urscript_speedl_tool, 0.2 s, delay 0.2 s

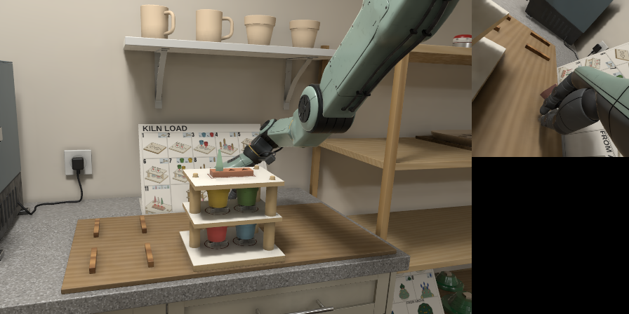R -24 380 1109, -8 100 1, -100 -8 -1, 0, tips 20 46 149, 31 63 151, 8 64 150, -14 48 80. Base. Camera 426, 1 20 98, 100 -4 0

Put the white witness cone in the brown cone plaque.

speedl(in_tool([-0.001, 0.002, -0.028, 0.00, 0.00, 0.00]), a=5)
rq_move(255)
set_thumb([0.000, 0.000, 0.000])
set_index([0.000, 0.000, 0.000])
set_middle([0.000, 0.000, 0.000])
set_ring([0.000, 0.000, -0.009])
set_base([0.000, 0.000, 0.00])
